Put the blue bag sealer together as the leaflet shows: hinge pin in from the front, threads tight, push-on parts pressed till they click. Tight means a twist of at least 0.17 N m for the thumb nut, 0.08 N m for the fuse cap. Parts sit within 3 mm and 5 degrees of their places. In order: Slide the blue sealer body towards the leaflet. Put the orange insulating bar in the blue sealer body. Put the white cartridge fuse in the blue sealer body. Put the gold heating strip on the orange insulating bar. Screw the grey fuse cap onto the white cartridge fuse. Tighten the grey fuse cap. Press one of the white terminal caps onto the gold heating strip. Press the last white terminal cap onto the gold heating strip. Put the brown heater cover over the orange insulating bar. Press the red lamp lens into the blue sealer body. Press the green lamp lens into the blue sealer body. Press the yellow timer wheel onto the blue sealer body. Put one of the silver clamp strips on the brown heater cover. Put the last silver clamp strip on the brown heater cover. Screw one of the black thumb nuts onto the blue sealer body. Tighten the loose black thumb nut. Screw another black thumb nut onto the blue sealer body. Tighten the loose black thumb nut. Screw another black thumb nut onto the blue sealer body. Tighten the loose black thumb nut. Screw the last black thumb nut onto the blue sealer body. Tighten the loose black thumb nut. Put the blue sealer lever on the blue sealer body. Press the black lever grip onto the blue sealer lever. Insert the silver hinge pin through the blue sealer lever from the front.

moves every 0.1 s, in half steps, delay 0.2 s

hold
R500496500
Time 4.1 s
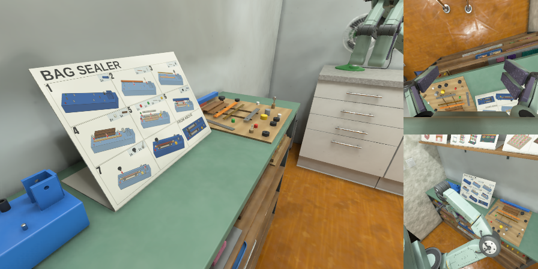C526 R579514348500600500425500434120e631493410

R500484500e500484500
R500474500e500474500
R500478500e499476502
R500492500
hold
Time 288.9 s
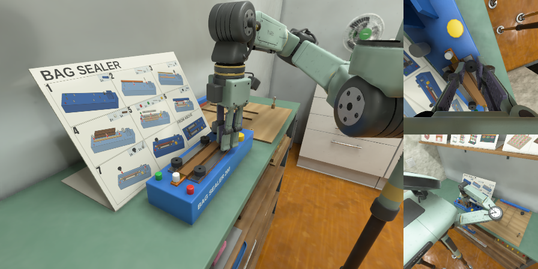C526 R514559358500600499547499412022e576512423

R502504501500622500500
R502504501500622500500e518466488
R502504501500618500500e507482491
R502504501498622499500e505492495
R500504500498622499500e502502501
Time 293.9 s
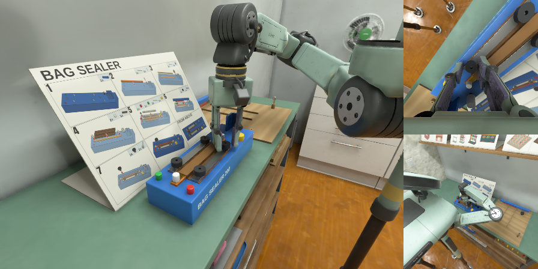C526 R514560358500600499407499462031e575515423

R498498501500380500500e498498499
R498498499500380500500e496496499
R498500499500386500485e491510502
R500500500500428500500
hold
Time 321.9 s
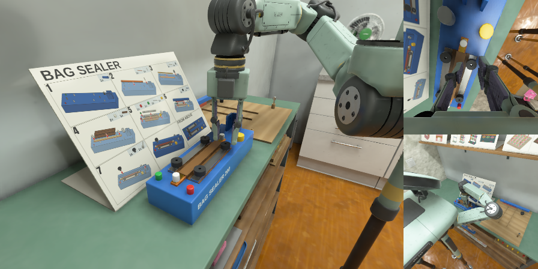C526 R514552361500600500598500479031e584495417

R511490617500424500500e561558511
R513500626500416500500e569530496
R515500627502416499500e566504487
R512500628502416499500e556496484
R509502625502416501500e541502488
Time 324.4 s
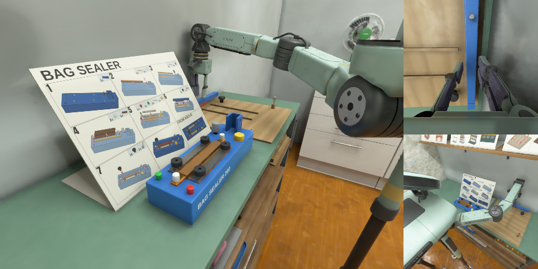C526 R498564479497600502415496553031e571517424

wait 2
R498514499
R498528501502498501500
R499536502
R499532502
R500520500
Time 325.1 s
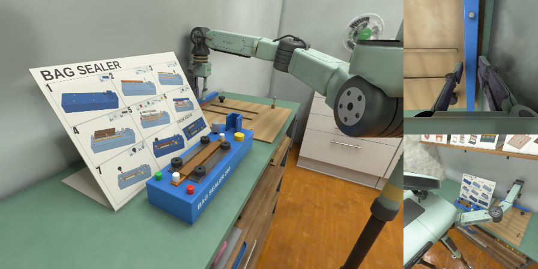C526 R498569479496600503415496553031e572519424

hold
hold
R500498500500500500469
hold
hold
hold
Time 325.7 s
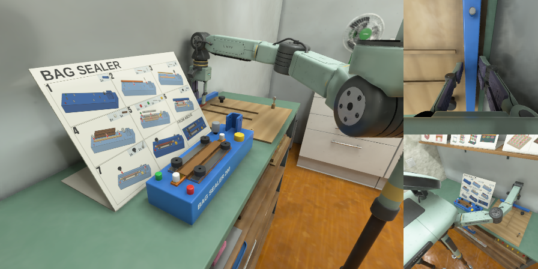C526 R498571479496600503415496553029e572521424

hold
hold
hold
hold
hold
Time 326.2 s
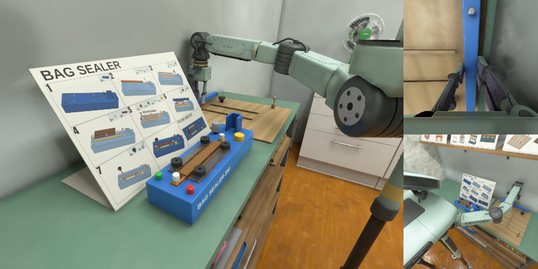C526 R498571479497600503415496553023e572521424

hold
R500486500
R502466499
R505434495
R515412490
R543418471
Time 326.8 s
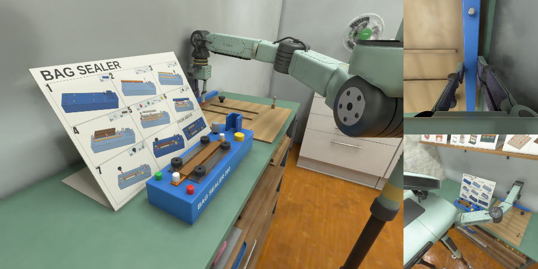C526 R498567479496600503415496552023e572517424

R572436449
R593452435
R596456425
R594458416
R581460408e601458458
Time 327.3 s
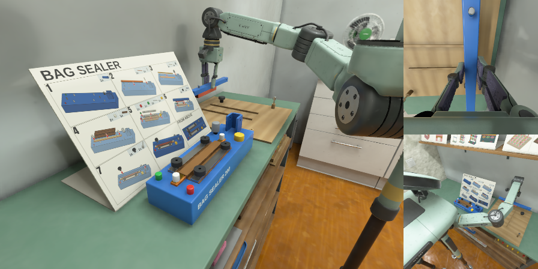C526 R514549468496600504415495552023e596509421

R559468392e585456455
R532476378497500497500
R497486375
R475492375
R461496371
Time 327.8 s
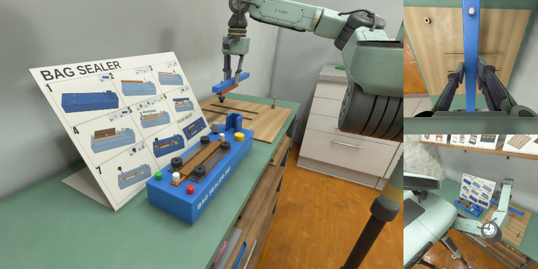C526 R529541441497600504415495553023e615501411

R459496372e475490508
R458496374496500499500
R457498372
R459498372
R460496375e439478510
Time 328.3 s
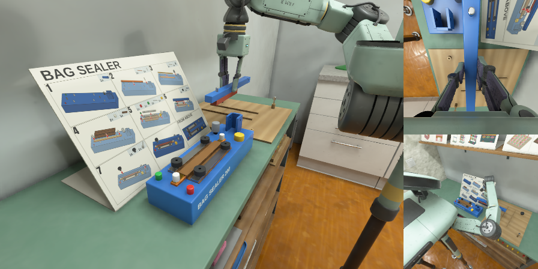C526 R520540407498600503415497553023e608495412

R458496374e417498523
R456498374e400504524
R458498374496498499500e386506520
R460500377e378504512
R466516397e392514509
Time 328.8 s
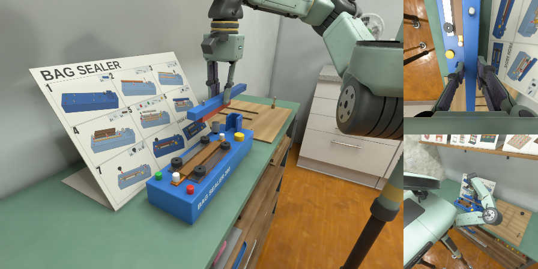C526 R509539374498600503415497553023e586493416

R475534425e418514502
R487540459
R494534486
R497520497
hold
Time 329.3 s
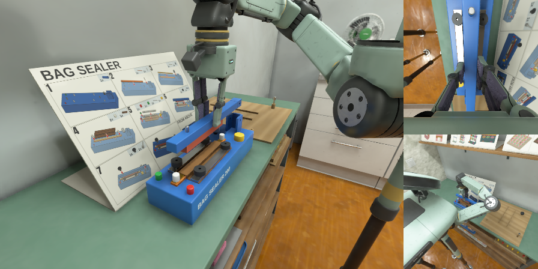C526 R503546355499600502415498552023e568495417

R500500500
hold
hold
R501504498506500510500
R502508494512500518500e505506504
R504508495514500523500e500520508
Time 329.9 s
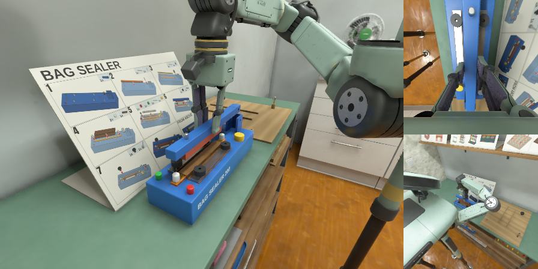C526 R503548355498600501415497552023e569495417

R501508496513500522500e502518507
R501508498508500515500
R502504499
R504500499
R505500497
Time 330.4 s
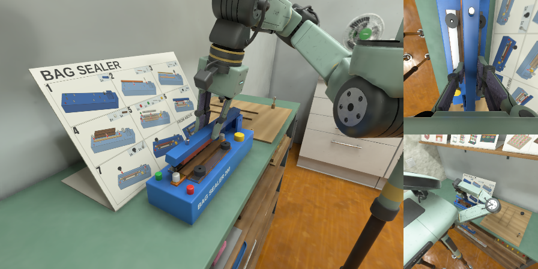C526 R503550354481598512417478551023e570498418

R502502499498500493500
R500504500493500488500
R498506501488502482500
R495508503486502482500
R497508503490502485500
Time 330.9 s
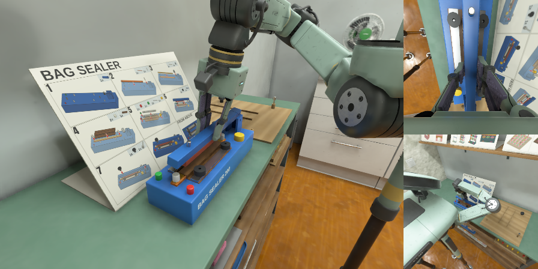C526 R504551354487599509415485551023e568499419

R498504501493502488500
R498502499496500493500
hold
hold
hold
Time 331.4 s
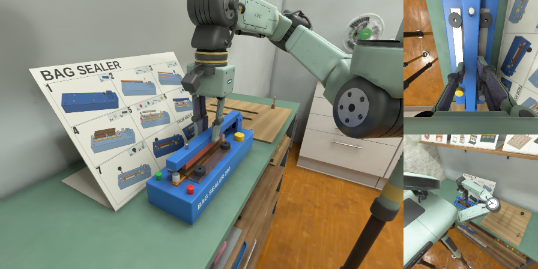C526 R503553354499600501415498553023e565502419

hold
R499504502
R501510502
R503512503
R503510505
R503506505
